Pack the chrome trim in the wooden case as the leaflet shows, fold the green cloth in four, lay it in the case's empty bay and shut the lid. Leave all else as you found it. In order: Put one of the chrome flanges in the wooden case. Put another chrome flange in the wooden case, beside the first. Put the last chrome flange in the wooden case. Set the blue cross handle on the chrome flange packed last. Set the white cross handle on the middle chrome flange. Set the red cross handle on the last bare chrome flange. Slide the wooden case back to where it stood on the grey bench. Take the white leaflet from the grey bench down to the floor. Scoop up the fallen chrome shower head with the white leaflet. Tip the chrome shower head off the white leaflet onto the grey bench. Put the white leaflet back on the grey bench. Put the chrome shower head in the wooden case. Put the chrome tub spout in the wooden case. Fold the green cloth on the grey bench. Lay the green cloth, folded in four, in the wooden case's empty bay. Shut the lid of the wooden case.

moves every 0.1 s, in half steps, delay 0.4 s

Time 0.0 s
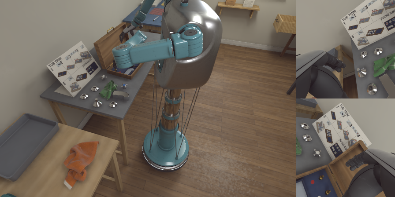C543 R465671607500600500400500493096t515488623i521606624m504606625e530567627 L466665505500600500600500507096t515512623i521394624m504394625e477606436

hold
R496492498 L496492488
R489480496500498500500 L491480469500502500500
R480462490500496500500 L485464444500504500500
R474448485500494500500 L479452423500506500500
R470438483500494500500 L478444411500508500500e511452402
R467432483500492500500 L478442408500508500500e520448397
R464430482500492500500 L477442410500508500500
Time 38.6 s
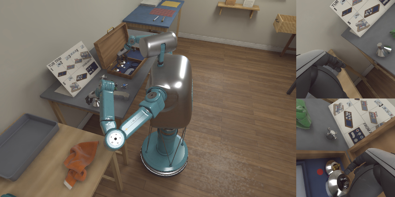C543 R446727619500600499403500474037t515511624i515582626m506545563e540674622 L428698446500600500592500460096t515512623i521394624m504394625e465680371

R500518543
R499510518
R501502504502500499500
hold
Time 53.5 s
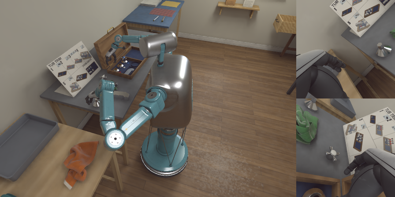C543 R421722597500600500421501439037t515511624i515582625m507543574e507676616 L428698446500600500592500460096t515512623i521394624m504394625e465680371

R475524454
R489520478498498501500
R497508492
hold
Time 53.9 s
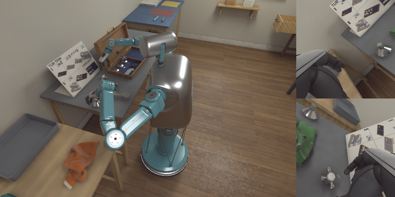C543 R410723577501600500425501434037t515511624i515582625m507543574e495677609 L428698446500600500592500460096t515512623i521394624m504394625e465680371

hold
hold
R498514501500504500500
R497530502500506500500
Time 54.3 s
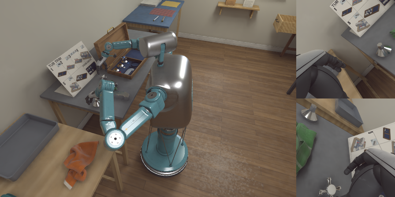C543 R407727573500600499425500433037t515511624i515582625m507543574e493678607 L428698446500600500592500460096t515512623i521394624m504394625e465680371

R497544502502506499500
R496548501501506502500
R499544498501504502500
R500536500
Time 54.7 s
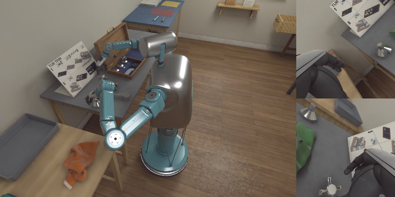C543 R407729573500600499424500435037t515511624i515582625m507543574e493679607 L428698446500600500592500460096t515512623i521394624m504394625e465680371

R500524500
R500518500
hold
hold
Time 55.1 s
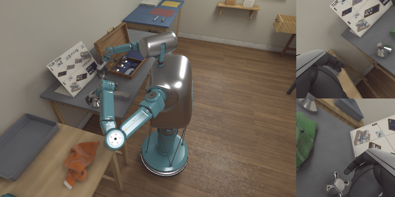C543 R407738573500600500422500437037t515511624i515582625m507543574e493683607 L428698446500600500592500460096t515512623i521394624m504394625e465680371

R500500500
Rt500506500i500494500
Rt500512500i500489500
Rt500512500i500488500
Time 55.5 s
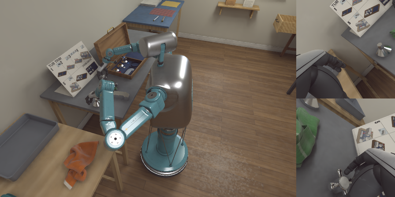C543 R407741573500600500422500437037t515511624i515582625m507543574e493684606 L428698446500600500592500460096t515512623i521394624m504394625e465680371

Rt500510500i500488500
Rt500509500i500488500
Rt500509500i500490500
Rt500502500i500499500
Rt501504498i501495498m500500499
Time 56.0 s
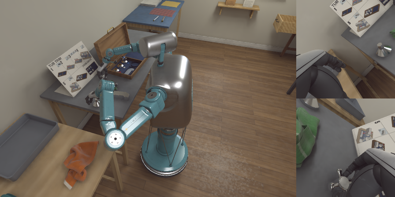C543 R407741573500600500422500437018t515523624i515570625m507543574e493684606 L428698446500600500592500460096t515512623i521394624m504394625e465680371

Rt501510497i502489496m500500497
Rt502513496i503485495
R500488500m500500497
R500470500t502515496i502485496m500500497
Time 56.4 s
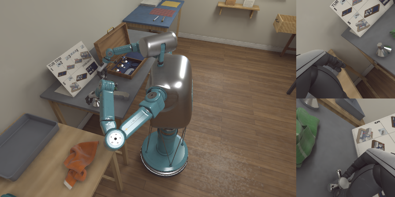C543 R407741573500600500422500437012t515527625i515565626m507543574e493684606 L428698446500600500592500460096t515512623i521394624m504394625e465680371

R510450513500498500500t501515496m500500497e508474511
R527438535500492500500m500500497e524470522
R543444560500488500500i502485495m500500497e543476530
R555462579500486500500e553486533
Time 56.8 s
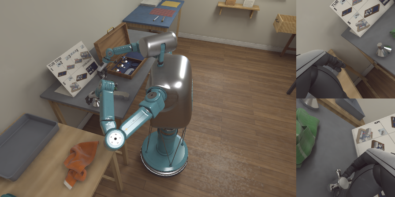C543 R407738574500600500422500437011t515527624i516563625m507543570e493683607 L428698446500600500592500460096t515512623i521394624m504394625e465680371

R560478590500488500500t502515496m500500497e557492532
R561482594499488498500e553494527
R558486597499490498500e547494522
R555490596500490500500m500501498
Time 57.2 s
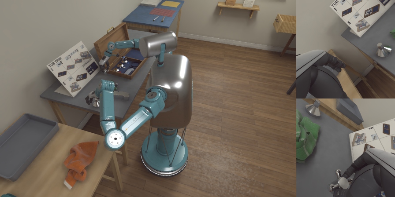C543 R415727585500600501427500432011t515527624i516563625m507543566e501678612 L428698446500600500592500460096t515512623i521394624m504394625e466680371

R555492596502490499500
R557492595502488499500
R550498583500490500500
R537514559499492498500
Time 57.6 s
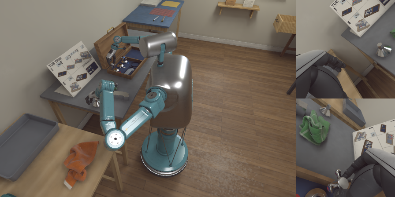C543 R427724605499600500432499426011t515527624i516563625m507544564e512677617 L428698446500600500592500460096t515512623i521394624m504394625e465680371

R522518536
R508510514502498499500
hold
hold
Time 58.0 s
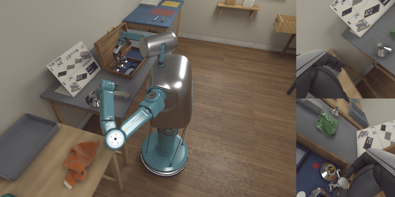C543 R438725622499600500438499422011t515527624i516563625m507544563e516678619 L428698446500600500592500460096t515512623i521394624m504394625e465680371

hold
R499502498
R499506498
R499508498
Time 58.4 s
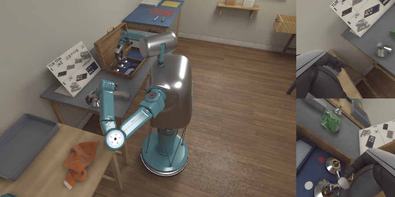C543 R439726624500600500439500421011t515527624i516563625m507544563e516678619 L428698446500600500592500460096t515512623i521394624m504394625e465680371

R496508498
R496508498
R497510500
R500510500
R500510500
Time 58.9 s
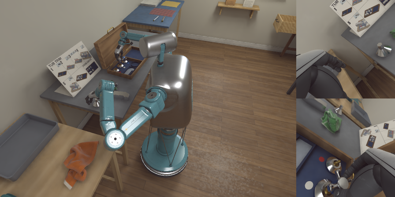C543 R438727624500600500439500421011t515527624i516563625m507544563e516679619 L428698446500600500592500460096t515512623i521394624m504394625e465680371

R500510500
R500510500
R500510500
R500508500
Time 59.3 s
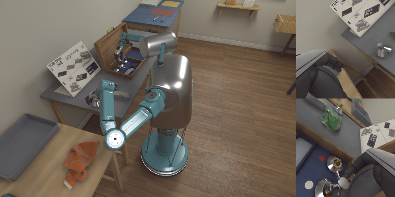C543 R438729623500600500439500421011t515527624i516563625m507544563e515679618 L428698446500600500592500460096t515512623i521394624m504394625e465680371

R500508500
R500510500
R500510500
R500506500
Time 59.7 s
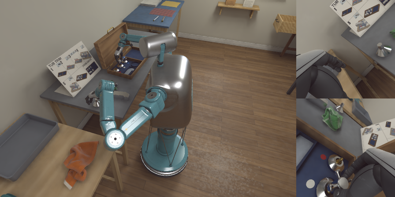C543 R438732623500600500439500421011t515527624i516563625m507544563e515680618 L428698446500600500592500460096t515512623i521394624m504394625e465680371

R500502500
hold
hold
R500502500t501508498i501493498
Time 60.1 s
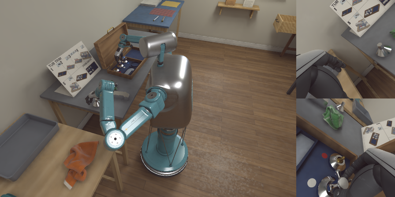C543 R438734623500600500439500421011t515527624i516563625m507544563e515681618 L428698446500600500592500460096t515512623i521394624m504394625e465680371

Rt500501500i500500501
Rt500499500i500501500
Rt500498500i500501500
Rt500498500i500502499
Rt500498500i500502500
Rt500492500i500510500m500499504
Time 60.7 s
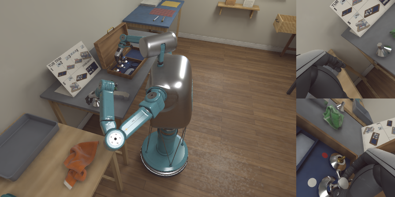C543 R438734623500600500439500421013t515526624i515564626m507544563e515681618 L428698446500600500592500460096t515512623i521394624m504394625e465680371

Rt500493500i500510500m500499506
Rt500496500m500500506
Rm499500506
Rm499500505
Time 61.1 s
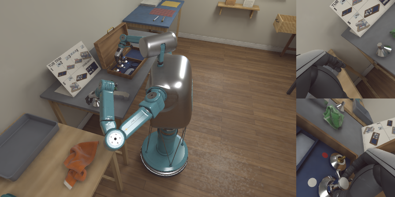C543 R438734623500600500439500421017t515523624i515566626m507544563e515681618 L428698446500600500592500460096t515512623i521394624m504394625e465680371

Rm500500504
R500490500 L497496500
R500472500 L492490496498498501500
R498448491m500500501e507478502 L485482494494498502500
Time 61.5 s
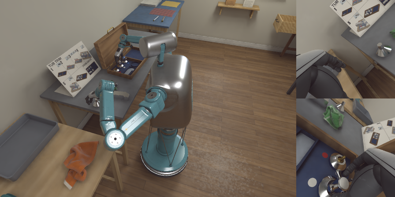C543 R438734623500600500439500421026t515518624i515576625m506543571e515681618 L428698446500600500592500460096t515512623i521394624m504394625e465680371

R496430475498502501500e509470506 L480474490492496503500
R491426452495506504500t500506500i499494500 L473466488491494504500
R487438427494510505500t500511500i499489500 L468462484488494504500
R485450411494512505500t500502500i500498500 L464458485488494504500
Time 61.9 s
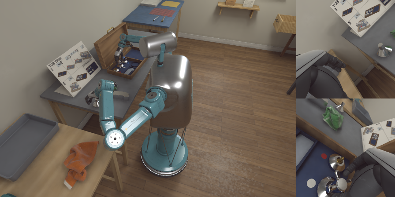C543 R438730623500600500439500421026t515518624i515576625m507544574e516679619 L427696446500600499592500461096t515512623i521394624m504394625e464679372

R483456405492512506500t501507499i501493499m500500499 L464458485489494506500
R483456405492510506500t500502500i500495500m499500500 L464458485489494506500e485466516
R484456402492510506500t500503500i500495500 L464456485486492505500e492450509
R484458402492512506500t500502500 L464456485486492505500e493448510
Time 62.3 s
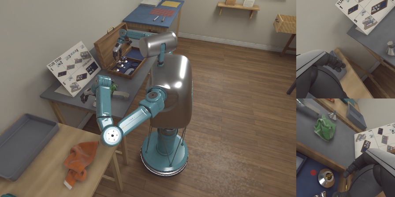C543 R436716611497600498435496424016t515525624i515569626m506543574e520675620 L421689443497600491593499464096t515512623i521394624m504394625e459676377

R483458405492512506500t500503500i500496499 L465456484488494504500e494454512
R483458405493512508500t500509498i501490497m501500498 L464458482488494504500e492462516
R483456405493512508500t500499500i500499500m501500500 L462456483488494504500e495454516
R485458404493512508500t500503499i500497499m500500499e470482490 L464458485488494504500e495458516
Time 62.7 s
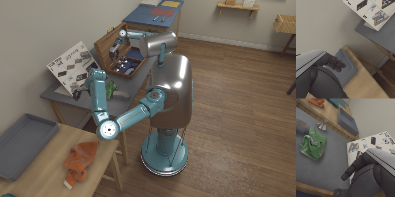C543 R432707591493600493429490430011t515528624i515564626m506543574e520673620 L413680439495598483595500469096t515512623i521394624m504394625e457667380

R482456403493510508500t500497501i499505501m500500501e466478488 L465456487488494504500e492462519
R484458402493510508500t500499501e475486494 L466462485488494504500e496464518
R483458405493512508500e453482481 L469466486489494506500e498464514
R486462415495510506500i500502501e453480478 L476470488491496504500
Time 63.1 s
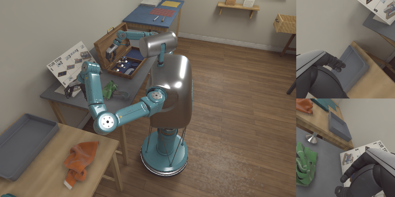C543 R428698570487599490424484437005t515532623i516559624m507543573e515670619 L405670435493596474596499473096t515512623i521394624m504394625e456658383

R488470431496508505500e459482479 L482478493494496502500
R492480456495506504500 L489486496496498501500
R498492481 L494494499
hold
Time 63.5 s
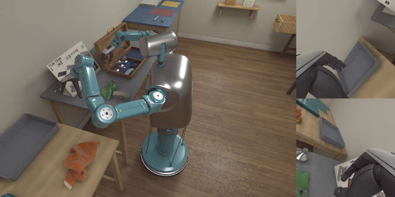C543 R425689550481597487420477444008t515530624i515563625m506543574e505666614 L399662432492594466597500478096t515512623i521394624m504394625e455651387

hold
R498500501
hold
B502497494
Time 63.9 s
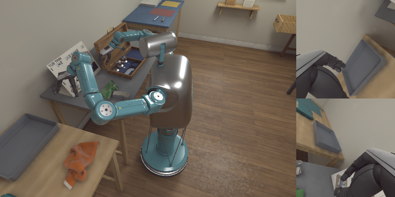C543 R423685542478597486419474448008t515530624i516563626m506543574e502664613 L397660431492593463598500479096t515512623i521394624m504394625e454650388

B505493484
B509489473
B513484462
B517479452
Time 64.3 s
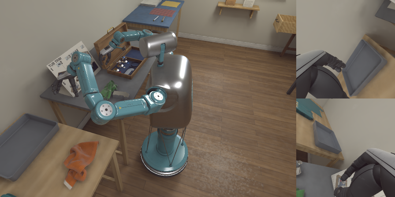C543 R423685542478597486419474448008t515530624i516563626m506543574e502664613 L396660431492593463598500479096t515512623i521394624m504394625e454650389

B519476444
B521473437
B522470431
B523468427
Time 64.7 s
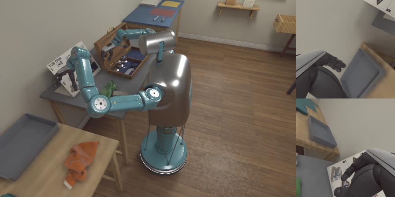C543 R426685560477597488414474456008t515530624i516563626m506543574e513664625 L389660452489593464595500469096t515512623i521394624m504394625e440650408

B524467424
B525467423
B524467424
B523468427
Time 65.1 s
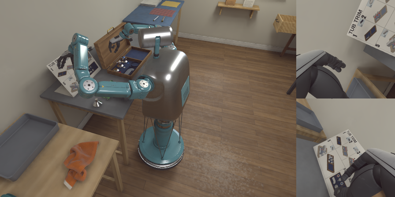C543 R438685598475597493407474474008t515530624i516563626m506543574e537664645 L380660500482593467587500451096t515512623i521394624m504394625e420650447

B522470431
B521473437
B519476444
B516480453
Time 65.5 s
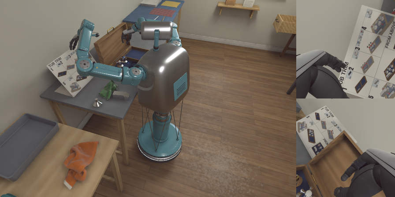C543 R461685638474597499404474496008t515530624i516563626m506543574e569665660 L381660556475593472573500432096t515512623i521394624m504394625e409650495

B512484462
B509489472
B506493483
hold
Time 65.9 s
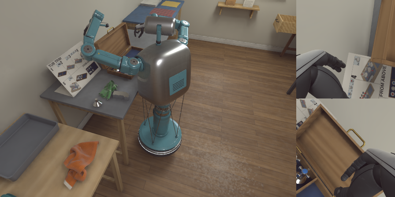C543 R486685665474596504405474515008t515530624i516563626m506543574e594665666 L392660600470593477559500419096t515512623i521394624m504394625e407650533

hold
hold
hold
hold
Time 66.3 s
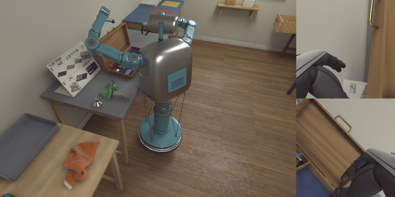C543 R497685675474596505406474522008t515530624i516563626m506543574e602665667 L399660616468593480553500415096t515512623i521394624m504394625e408650545

hold
Li499500500m500508500
Li497500500m500530494
Li495500500m501553474
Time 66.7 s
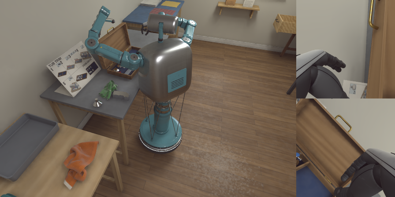C543 R497685674474597506406474521008t515530624i516563626m506543574e602664667 L399660615468593480553500415096t515512623i521394624m504394625e408650544

Li495500500m502551453
Lm501530457
Lm501509476
Lm501501492
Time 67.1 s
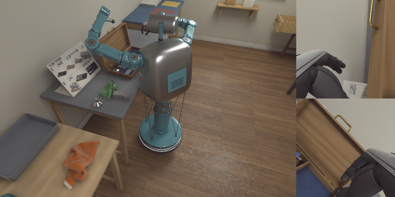C543 R497685674474597506406474521008t515530624i516563626m506543574e602664667 L399660616468593480553500415092t515512623i519394624m504415622e408650544

hold
hold
hold
hold
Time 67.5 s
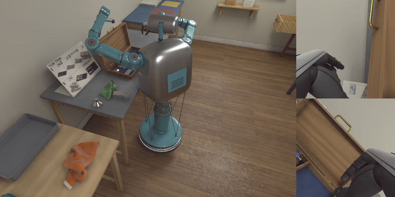C543 R497685674474597506406474521008t515530624i516563626m506543574e602664667 L399660616468593480553500415072t515512623i515395624m506456576e408650544

R479492496501500504500 Lt500495502i500511502
R458482491502498509500 Lt500489502i500517502
R435474487501496512500 Lt500488501i500515501
R421468485502498513500 Lt500488500i500511500
R411466482505498516500 Li500504500
R410464480503496518500 Li500504500
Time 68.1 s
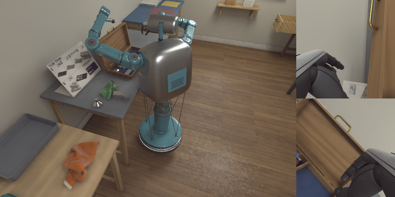C543 R494684674473596506406472521008t515530624i516563626m506543574e599664668 L399660616468593480553500415066t515510624i515401625m506456575e408650544

R411464482503496518500e431488502 Lt500498498i500503500
R412464484503496518500e430484497 Lt500498500i500503500
R411464482503496518500 Lt500495500
R411466482503498518500 Lt500495500
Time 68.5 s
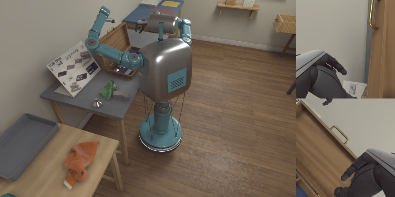C543 R477677670463593507409462518008t515530624i516563626m506543574e584663670 L399660616468593480553500415045t515495625i515414626m506456575e408650544

R411466482503498518500
R411464482503496518500 Li500503500
R411464482503496518500 Lt500491500i501511499m500500498
R415468484503498518500 Lt500498500i500502500m500501500
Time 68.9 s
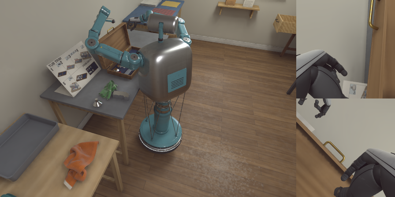C543 R458670667452587507414452515008t515530624i516563626m506543574e569660669 L399660616468593480553500415040t515492625i515417626m506456575e408650544

R429474486504498515500 Lt500501500i500496500
R447480490503498510500e457492480 Lm500500501
R472488496502500506500
R492494499
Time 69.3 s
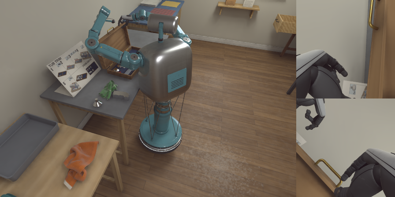C543 R439662663442581508420441512008t515530624i516563626m506543574e553660664 L399660616468593480553500415031t515486624i516424625m506456574e408650544

R500498500
hold
hold
hold
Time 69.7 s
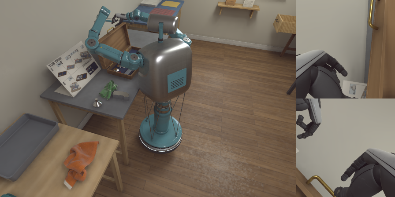C543 R429658661437577509424436510008t515530624i516563626m506543574e547659662 L398660616468593480553500415037t515489624i515418625m506456574e408650544

R494510502t500502500i500498500
R485522504t500501500i500499500
R472534503
R466542505500500503500
R468540504
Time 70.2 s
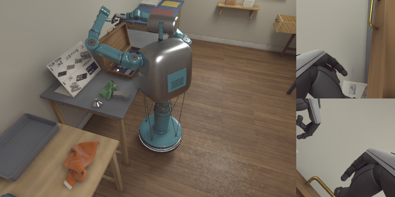C543 R429658661437577509424436510008t515530624i516563626m506543574e546659662 L399660616468593480553500415037t515489624i515418625m506456575e408650544

R472534503
R475528504
R480524503
R487516502
